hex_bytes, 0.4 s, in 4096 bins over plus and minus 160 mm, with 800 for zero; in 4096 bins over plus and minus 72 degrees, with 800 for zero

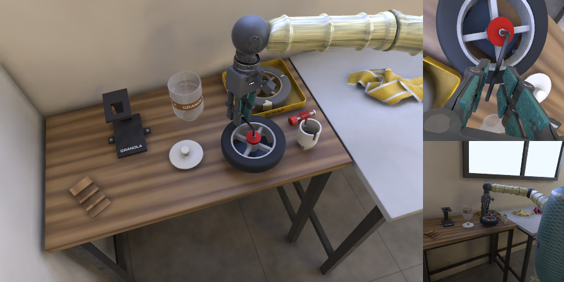R 36 698 565, -11 98 -19, -81 -20 -55, 23. Camera 1612, -5 82 56, 100 6 0

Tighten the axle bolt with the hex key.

7CA8068128FB7FC805C48
